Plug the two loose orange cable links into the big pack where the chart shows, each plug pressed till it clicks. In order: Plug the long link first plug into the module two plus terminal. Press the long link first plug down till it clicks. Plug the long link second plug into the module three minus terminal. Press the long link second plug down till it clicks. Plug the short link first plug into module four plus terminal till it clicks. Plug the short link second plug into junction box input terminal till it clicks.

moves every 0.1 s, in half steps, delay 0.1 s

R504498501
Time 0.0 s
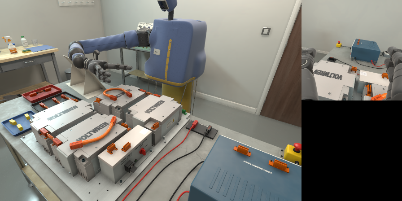C530 R460579458589507455455495411153t500408677i515590678m485590678e353583607

R504492499
R502480500e500486502
R502466502e501468504
R504452501e501454504
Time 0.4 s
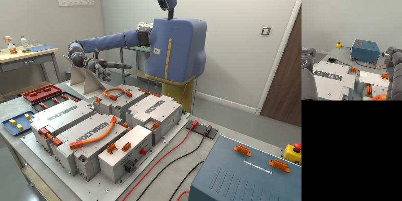C530 R460576458589507454455495411153t500408677i515590678m485590678e353582607

R506446501e500452502
R504442499e500454502
R502444500e500456502
R502452500e500458502
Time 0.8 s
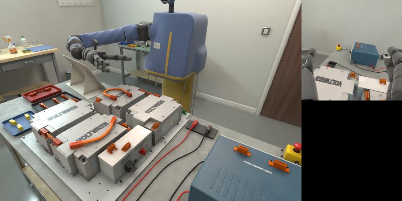C530 R460563458589507454455495411153t500408677i515590678m485590678e353569607

R504456501e500458502
R504458501e501458504
R504464501e501460504
R504480499e500478502
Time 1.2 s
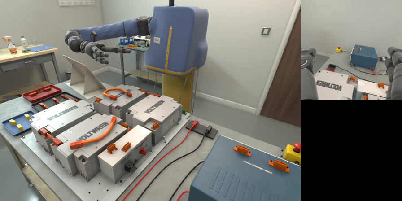C530 R460554458589507455455495411153t500408677i515590678m485590678e353559607

hold
hold
hold
hold
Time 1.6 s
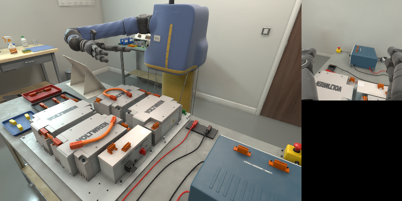C530 R460554458589507455455495411153t500408677i515590678m485590678e353559607

hold
B500502503
B499507512
B498515523
R510498496 B497522535
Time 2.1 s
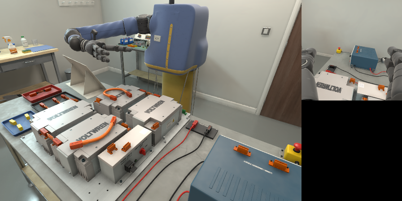C530 R465554455590506457457495410153t500408677i515590678m485590678e357559597

B496528545
B494534555
B493539563
B493543570
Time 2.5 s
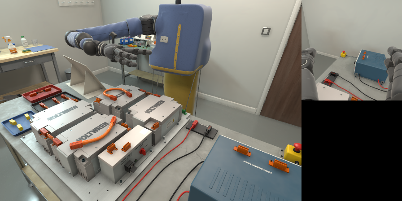C530 R501554438595507470471495404153t500408677i515590678m485590678e374558560

B492546574
B492548577
B492548577
B491548577
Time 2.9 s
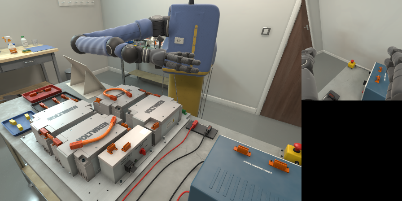C530 R559554423600507493493495400153t500408677i515590678m485590678e408558513

B492545573
B493542568
B494539562
B494534554
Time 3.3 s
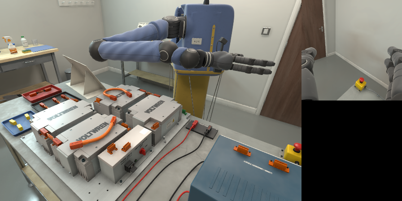C530 R616554422599507514515495401153t500408677i515590678m485590678e447559479

B496527544
B497520533
B498513520
B499506509
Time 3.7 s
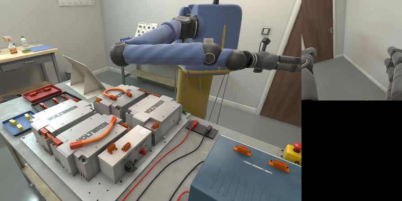C530 R648554427596507526526495404153t500408677i515590678m485590678e469559465

hold
hold
hold
hold
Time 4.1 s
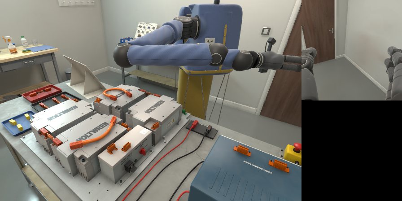C530 R650554427596507527527495404153t500408677i515590678m485590678e471559464

hold
hold
hold
R482508499492504501500t500503500i500497500m500497500
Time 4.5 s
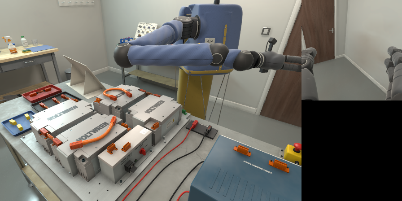C530 R650554427596507527527495404153t500408677i515590678m485590678e471559464

R457522495484508501500t500512500i500489500m500489500
R427536489476510500500i500489500m500489500
R407546486468514503500t500510499i500490499m500490499e422486571
R395550486466514503500t500508499i500490499m500490499e416478582
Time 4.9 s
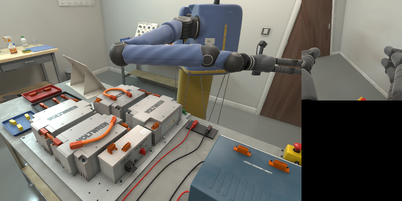C530 R638560425598510519521481404137t500420677i515579679m485579679e458557475

R389548487466514505500t500507500i500489500m500489500
R387548490467514507500t500506500i500488500m500488500
R385544492467514509500t500506500i500488500m500488500
R385540500469512511500t500507500i500488500m500488500
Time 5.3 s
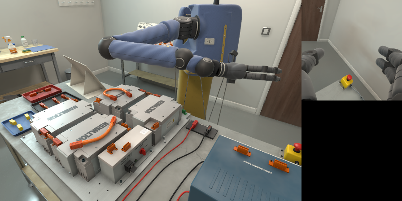C530 R613572421598517504511458410115t500428677i515565678m485565678e441554495

R383536504471512511500t500508500i500488500m500488500e435474603
R382532511472510513500t500508500i500488500m500488500
R381528513472510515500t500509500i500488500m500488500
R383526516472510517500t500509500i500488500m500488500
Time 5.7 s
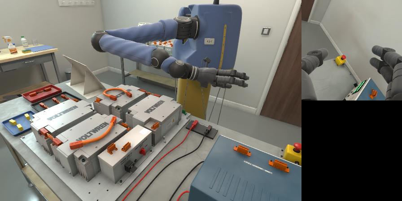C530 R586580422597524490507439421090t500438677i515551678m485551678e428549519

R382526523472510517500t500509500i500488500m500488500
R381522529473510519500t500509500i500488500m500488500
R382520533475510520500t500511500i500488500m500488500
R385516539477510522500t500512500i500495500m500495500
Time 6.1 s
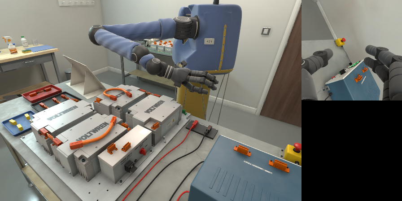C530 R559586426592533476510425435065t500449677i515536678m485536678e419544545

R385514540477510524500t500512500i500495500m500495500
R388512546477508524500t500512500i500496500m500496500
R388510550480508525500i500499500m500499500e495476622
R389508556482508527500t500505499i500494499m500494499e500480626
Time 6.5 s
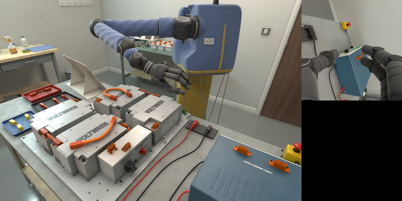C530 R533590435583542463519417448043t500464677i515530678m485530678e416537572

R394508559484506529500t500503500i500499500m500499500
R395508563487506530500t500505499i500497499m500497499
R397504567487506530500t500512497i500493498m500493498
R400504571489506532500t500501500i500499500m500499500e522466616
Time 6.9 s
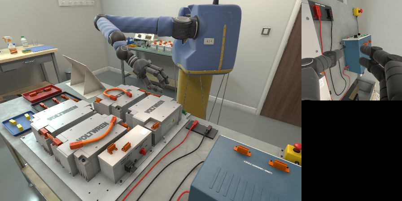C530 R508593448570553453535416457035t500470676i515527677m485527677e419531599

R402504574491508534500t500498501i500503501m500503501e530468611
R405506578493508535500t500496502e535466606
R406506582497506535500
R410504583502506536500
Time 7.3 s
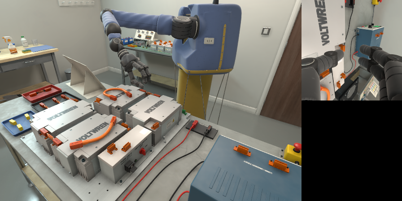C530 R486595464552565445552425461035t500470677i515527678m485527678e426523624

R414504584504506536500
R414502586506508536500e549450577
R417500588510508535500e548450571
R419498592512508537500e550442563
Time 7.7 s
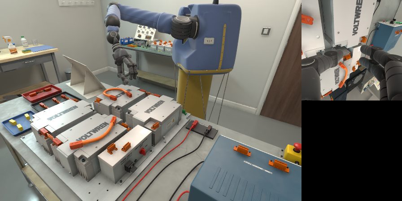C530 R465596483531577444568441456035t500471677i515528678m485528678e437512642

R424498593516508536500e549438551
R426498595519508533500
R428498596521508531500
R432498598523510531500
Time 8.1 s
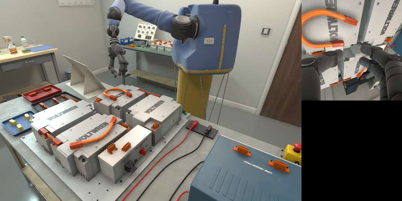C530 R449596502510587451577462448035t500471677i515528678m485528678e446502652

R435496599525510530500
R439496601529510528500e535438507
R442498604530510526500e518480509
R446500608532510523500e513486506
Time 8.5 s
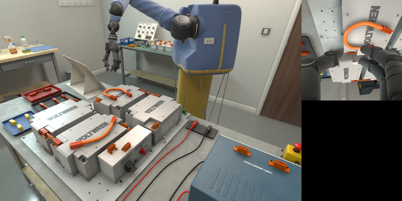C530 R432596528485594470578493438035t500471677i515528678m485528678e458487659

R448500609534512523500e515460492
R454498608534512521500
R460498604533512519500
R466498594531510517500e502464475
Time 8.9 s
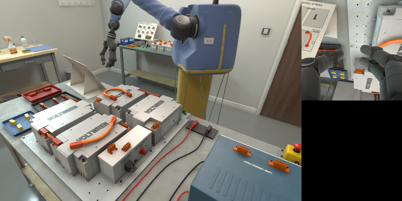C530 R420596553469595493572519433035t500471677i515528678m485528678e464477659

R472498579527508514500e494490485
R480500556520508509500e486502488
R487500534513506508500e483504484
R496500513
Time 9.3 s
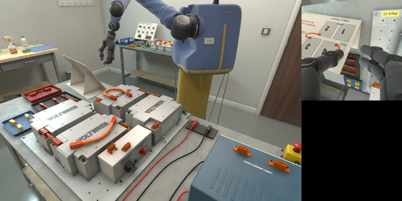C530 R414596569461591510566536434035t500471677i515528678m485528678e465476658

hold
hold
R504498497
hold
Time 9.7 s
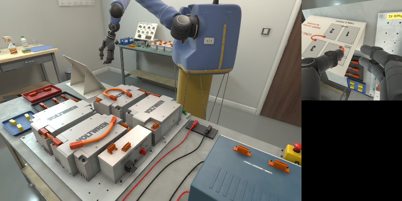C530 R414596570459591512565538434035t500471677i515528678m485528678e464476658

hold
R503496495
R505496495
R505496495
hold
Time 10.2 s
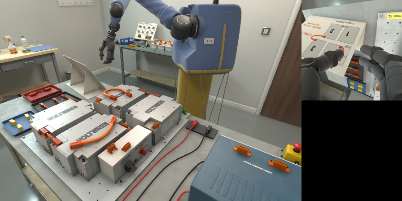C530 R414596570459590512565538434035t500471677i515528678m485528678e464475657

hold
R511500478501492496500e492482475
R519502454503482491500e489462455
R529504427504470487500e472480452
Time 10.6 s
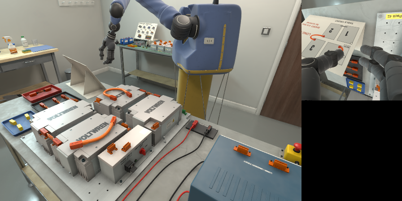C530 R415597569460591511567537436035t500471677i515528678m485528678e464473655

R536506407503460483500
R541510400503454481500
R547514399501452482500
R553516402501452482500
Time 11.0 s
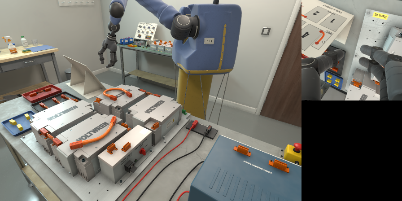C530 R423599548470595504588529463035t500471677i515528678m485528678e454472641

R558518404501452482500e446538450
R561520409499452484500e447544450
R565524411499452484500
R570528416499452484500
